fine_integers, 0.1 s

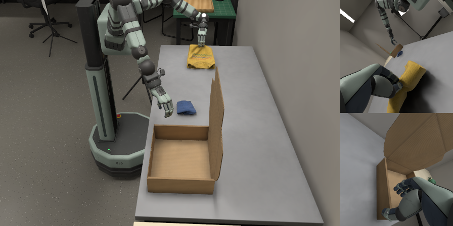R 336 -582 921, 0 1 -100, 69 -72 0, 50, tips 13 8 104, 17 70 105, 3 71 105, -11 71 102. L 532 199 859, -5 -40 -92, 8 91 -40, 0, tips 14 -40 101, 14 -51 106, 3 -47 105, -11 -42 102. Base. Camera 388 -1573 1702, -2 78 -63, 100 3 0
33600,-58182,92084,-29126,-11639,-15,4959,1298,824,10415,1735,7016,10535,315,7070,10546,-1053,7115,10193,53236,19873,85894,-1391,-30448,6314,0,1396,-3977,10133,1437,-5054,10569,302,-4652,10466,-1067,-4244,10245,0,0,0

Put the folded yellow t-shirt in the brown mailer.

33581,-58203,92079,-29122,-11638,-23,4962,1298,882,10411,1770,6946,10554,322,7017,10544,-1082,7150,10232,53046,19031,87436,-1344,-30587,5910,0,1672,-5887,9001,1663,-3079,9747,352,-4024,10131,-1062,-4298,10233,-3,-12,0
